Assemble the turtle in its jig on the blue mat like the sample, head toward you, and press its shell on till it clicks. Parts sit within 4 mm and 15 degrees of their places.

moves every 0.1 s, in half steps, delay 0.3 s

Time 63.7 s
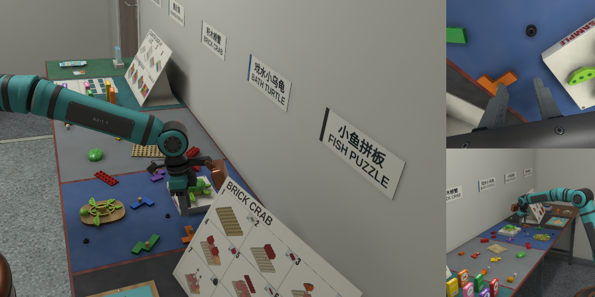C529 R496692494521597487491515598037

R609496474464392508500
R606496468463392510500
R605496463461392508500
R602496458460392510500
R600496452458394511500
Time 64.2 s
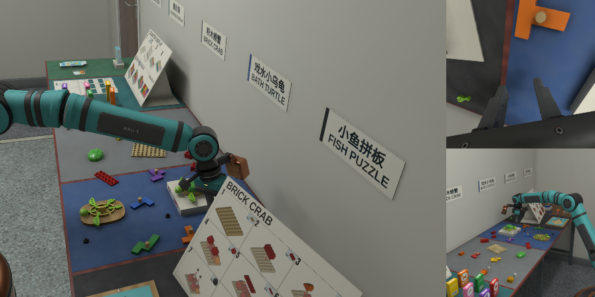C529 R521692490528595484422532553037

R599498448457396512500
R597498443454396512500
R594496443453396514500
R592496443453398514500
R582498447456410514500
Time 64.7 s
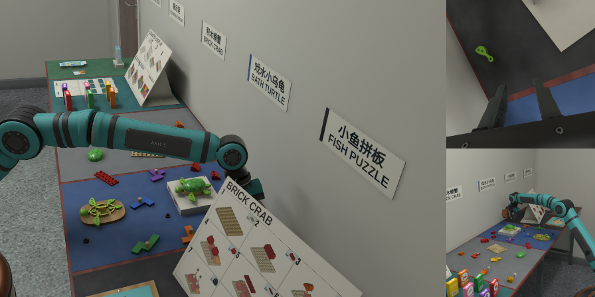C529 R544693479534592481409527469037

R567502455464428511500
R545508469474450507500
R523516484484470504500
R507516493
hold
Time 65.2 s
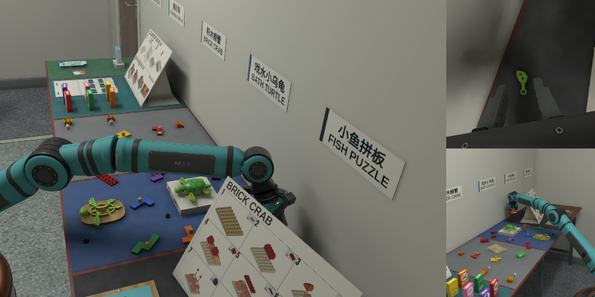C529 R562693468540589477450500414037

hold
hold
hold
R497498500
R499504501500500500489
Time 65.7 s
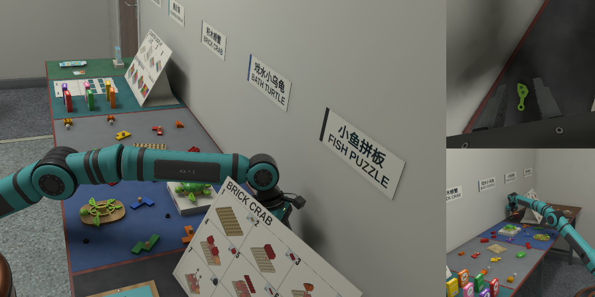C529 R564696466541588477458496410037

R499512501
R497522500
R497528500
R497528500
R497520500
R496512501
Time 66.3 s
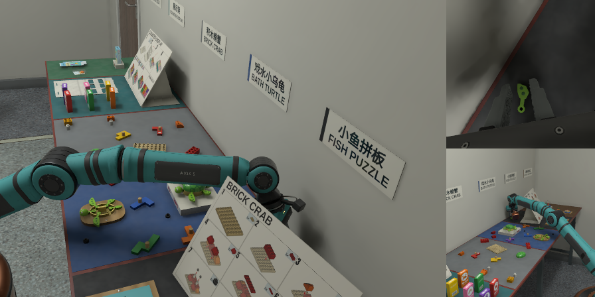C529 R565699466541588477458496409026

hold
hold
hold
R497496500500500500483
hold
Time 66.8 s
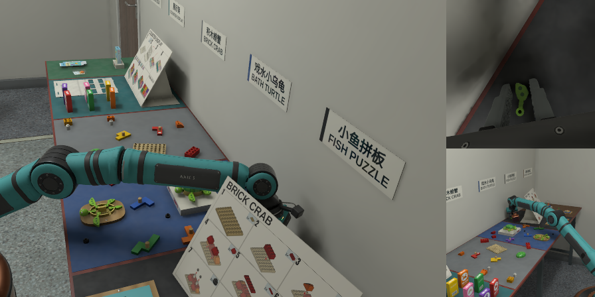C529 R564703467541588477458496410026

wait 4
R499484501
R496472501
R488448505
R473434509500498500500
R444438522499496499500
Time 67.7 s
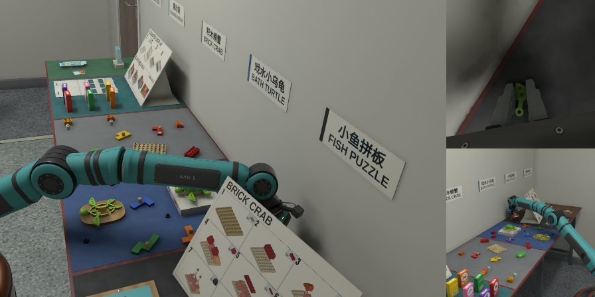C529 R565703466540588477458495409017

R414458533500496500500
R386478545500494500500
R368490551501494501500
R356496556501492501500
R349496557501492501500
